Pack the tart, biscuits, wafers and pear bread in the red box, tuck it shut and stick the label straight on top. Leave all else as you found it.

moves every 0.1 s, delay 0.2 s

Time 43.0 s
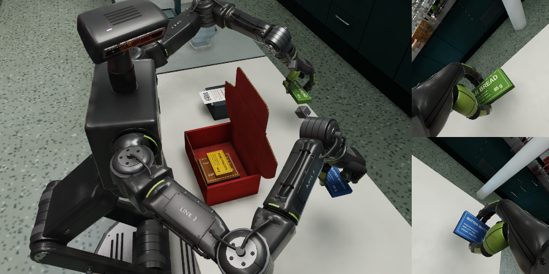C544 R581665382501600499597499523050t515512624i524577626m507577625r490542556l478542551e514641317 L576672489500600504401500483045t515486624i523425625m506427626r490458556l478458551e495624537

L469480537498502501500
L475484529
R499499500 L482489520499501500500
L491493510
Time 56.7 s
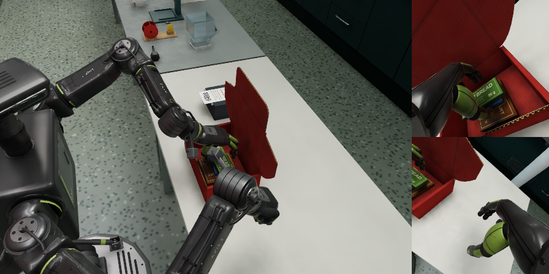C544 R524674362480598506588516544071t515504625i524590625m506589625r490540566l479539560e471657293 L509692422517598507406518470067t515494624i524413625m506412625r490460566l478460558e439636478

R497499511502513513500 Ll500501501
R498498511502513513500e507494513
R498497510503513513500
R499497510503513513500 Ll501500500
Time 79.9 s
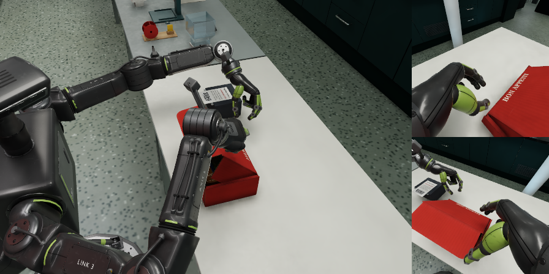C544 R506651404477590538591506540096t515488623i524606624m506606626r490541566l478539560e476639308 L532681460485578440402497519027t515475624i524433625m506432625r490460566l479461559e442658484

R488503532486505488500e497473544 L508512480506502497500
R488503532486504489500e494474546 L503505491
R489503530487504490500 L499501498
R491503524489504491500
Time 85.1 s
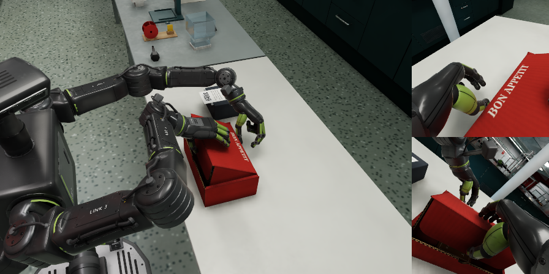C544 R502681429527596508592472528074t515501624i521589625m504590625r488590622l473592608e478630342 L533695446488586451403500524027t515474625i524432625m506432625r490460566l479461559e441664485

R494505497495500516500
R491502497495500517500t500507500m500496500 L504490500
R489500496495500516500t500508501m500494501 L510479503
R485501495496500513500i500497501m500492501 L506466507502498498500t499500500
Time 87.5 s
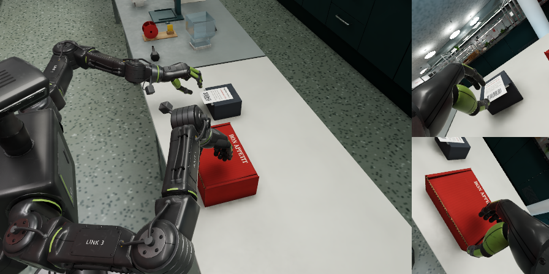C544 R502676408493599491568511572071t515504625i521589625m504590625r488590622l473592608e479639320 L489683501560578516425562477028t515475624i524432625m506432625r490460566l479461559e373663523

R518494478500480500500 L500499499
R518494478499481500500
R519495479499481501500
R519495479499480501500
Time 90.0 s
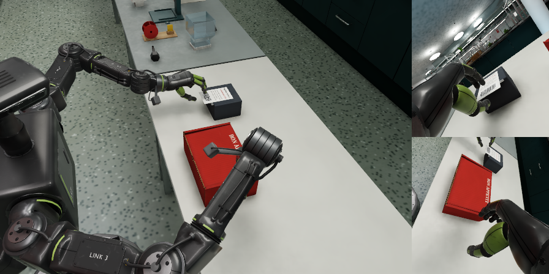C544 R523671385499599486502514599071t515504625i521589625m504590625r488590622l473592608e481648315 L493691502561577519426564477034t515477624i524429625m506429625r490460566l479461559e376664523

L514502504
L508498502
hold
hold
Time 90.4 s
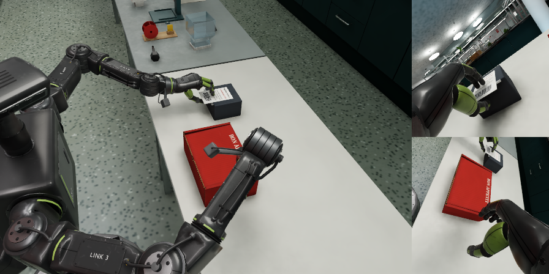C544 R523671385499599486502514599071t515504625i521589625m504590625r488590622l473592608e481648315 L500694504561577519426564477035t515478624i524428625m506428625r490460566l479461559e383666523

hold
L499498499t500494500i500505500m500504500
L499496499
L499495499t500494500i500505500m500504500
L499495500t500495500i500505500m500504500
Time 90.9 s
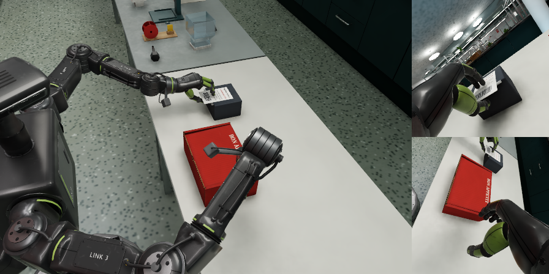C544 R523671385499599486502514599071t515504625i521589625m504590625r488590622l473592608e481648315 L500693504561577519427564477029t515475625i524431625m506430625r490460566l479461559e383666523

L499495500t500496500i500505500m500504500
L499495499t500496500i500505500m500504500
L499495499t500495500i500505500m500504500
L499495499i500505500m500504500
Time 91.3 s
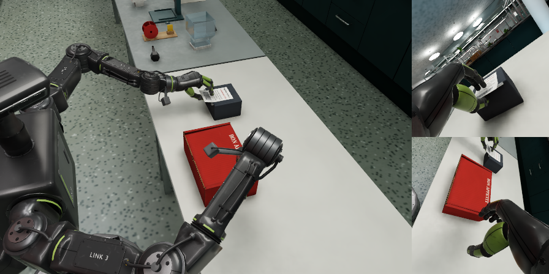C544 R523671385499599486502514599071t515504625i521589625m504590625r488590622l473592608e481648315 L500692504561577519427564477018t515469625i524437625m506435625r490460566l479461559e383665523

L499496499t500495500i500505500m500504500
L499496499t500495500i500505500m500504500
L499496500t500495500i500505500m500505500
L499496500t499495500i500506500m500505500
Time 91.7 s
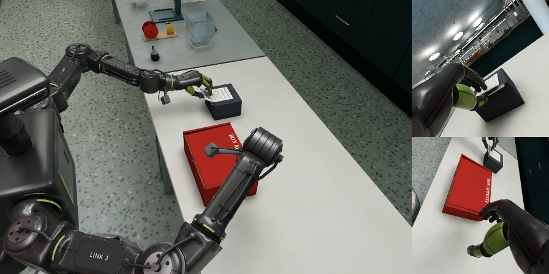C544 R523671385499599486502514599071t515504625i521589625m504590625r488590622l473592608e481648315 L500690504561577519427564477007t516463625i524443626m506440625r490460566l479461559e383665523

L499497499t499496500m500505500
L499497499i500501499m500505500
Lt500496498i499504498m500500499
L499496499t501490496i498506498m500502498r500500498l500500499
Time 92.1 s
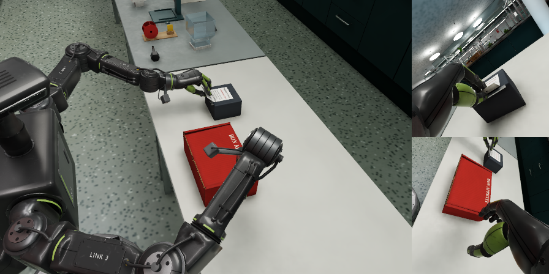C544 R523671385499599486502514599071t515504625i521589625m504590625r488590622l473592608e481648315 L500689504561577519427564477000t515460625i524447626m506446625r490460566l479461559e383664523

L496486498t501485494i498509497m499504497r500500497l500500497
L493475497t502485494m499505497r500500497l501500497
L488463496i497509497r500500497e491486500
L484455494i497508497m500506497r500500497l501499498
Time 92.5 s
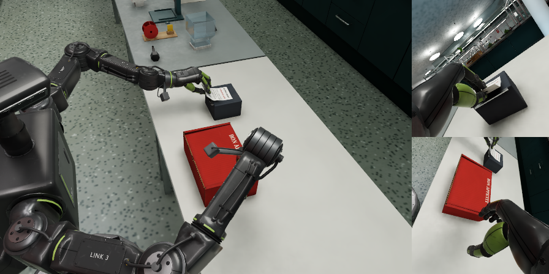C544 R523671385499599486502514599071t515504625i521589625m504590625r488590622l473592608e481648315 L499686504561577519427564477000t515458624i524448626m506446625r490460564l479461557e382664523

L482452489500500501500r500500497l500500498
L484454483r500500497l500500498
L493464470499500501500r500500497l500500498
L504477458499500502500e529479494
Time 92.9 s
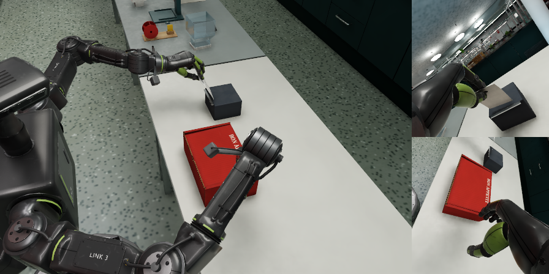C544 R523671385499599486502514599071t515504625i521589625m504590625r488590622l473592608e481648315 L492667501561577519426564477000t515458624i524449626m506446624r490460560l479460555e378658523

L512487451r500499498l500499498
L516494449500500501500
L518499448
L518499449r499499499l500499499e548484479
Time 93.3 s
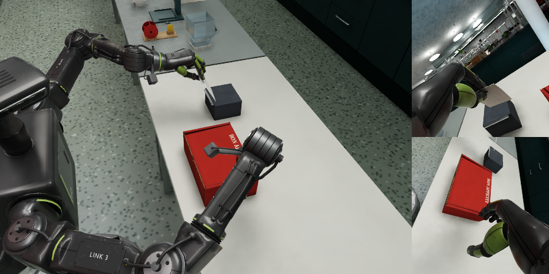C544 R523671385499599486502514599071t515504625i521589625m504590625r488590622l473592608e481648315 L494659483559579518425562477000t515458624i524449626m506446624r490459558l479460552e388650521

L518498449500500501500e547482474
L517497450e545485471
L517499450r500498499e544488467
L518499450499500501500e541489464
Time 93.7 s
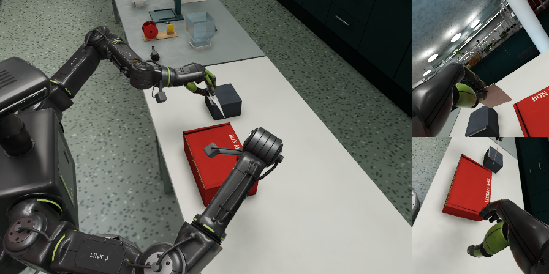C544 R523671385499599486502514599071t515504625i521589625m504590625r488590622l473592608e481648315 L502659461558580518424560477000t515458624i524449626m506446624r490458557l478459551e409643512

Re499497500 L517499451e538490461
L516498453e534493461
L513498461500500500500e526495467
L509499473e517497476
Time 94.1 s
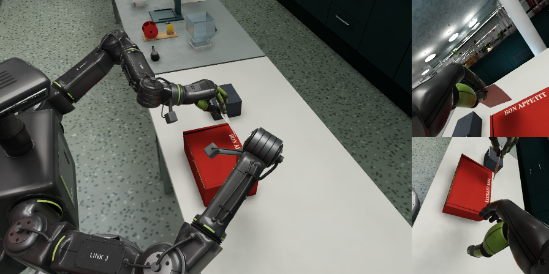C544 R523671384499599486502514599071t515504625i521589625m504590625r488590622l473592608e481648315 L510659439556581518423559476000t515458624i524449626m506446624r490457556l478459551e427638496

L503499487
hold
hold
hold
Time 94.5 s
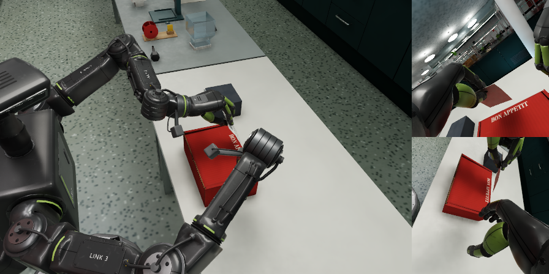C544 R523671384499599486502514599071t515504625i521589625m504590625r488590622l473592608e480647315 L513659429556581518423559476000t515458624i524449626m506446624r490457556l478459551e435637485

hold
hold
L499498501
L499498502
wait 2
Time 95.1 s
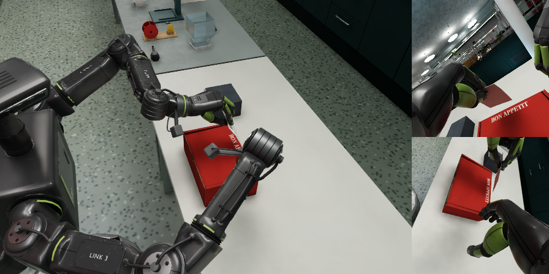C544 R523671384499599486502514599071t515504625i521589625m504590625r488590622l473592608e480647315 L513659429556581518423559476000t515458624i524449626m506446624r490457556l478459551e435637485

hold
R498502509 L496507501498498499500
R498505518 L494514500496496499500
R498506523 L493518500495496499500
R498506523 L492517499496497499500
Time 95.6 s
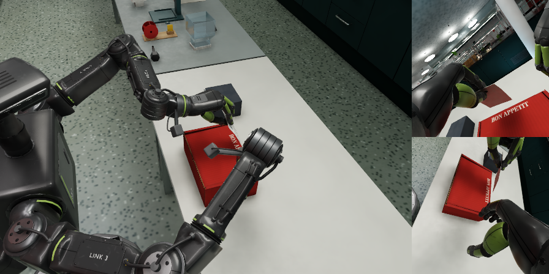C544 R523672386499599487502513599071t515504625i521589625m504590625r488590622l473592608e481647315 L513660429556581518423559474000t515458624i524449626m506446624r490457556l478459551e435637486

R498506523 L489517498498498499500
R498506523 L488516496
R498506523 L487516496e502504499
R498506522 L488515497t503485495m499505498
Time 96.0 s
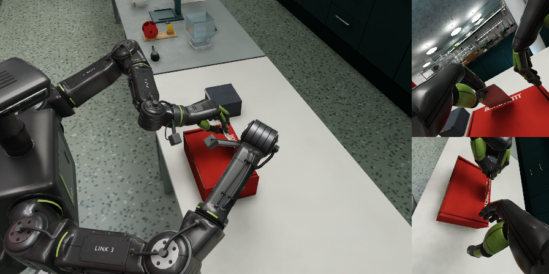C544 R523675395499599486502514599071t515504625i521589625m504590625r488590622l473592608e483648322 L510668429557581516426558468000t515458624i524449626m506446624r490457556l478459551e437642486

R498506521 L488515497
R498505518500499500500 L487515496
R499502510 L487516496
L488516497
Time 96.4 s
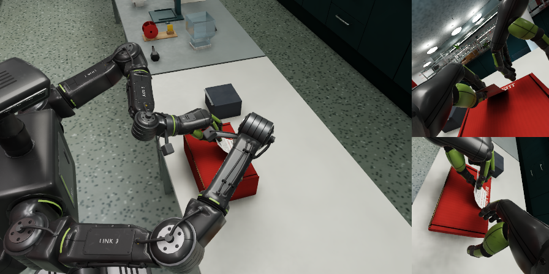C544 R522678405499599486502514599071t515504625i521589625m504590625r488590622l473592608e484649329 L505675427557581516426558467000t515458624i524449626m506446625r490457556l478459551e438644486

R499498500 L490515497
L492513497e503504497
L495508499
hold
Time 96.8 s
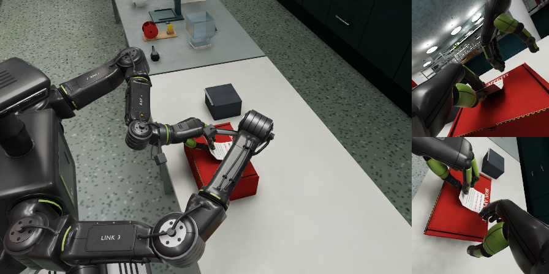C544 R522679407499599486501514599071t515504625i521589625m504590625r488590622l473592608e485649332 L500682426557581516426558467000t515458624i524449626m506446625r490457556l478459551e439648485

L498499500
hold
hold
hold
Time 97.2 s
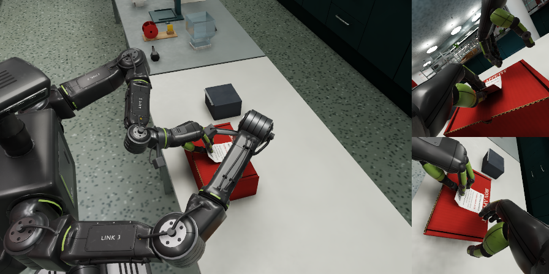C544 R522679407499599486501514599071t515504625i521589625m504590625r488590622l473592608e485649332 L499684426557581516426558467000t515458624i524449626m506446625r490457556l478459551e440648485

R498499501
hold
hold
hold
R495501510e500496507
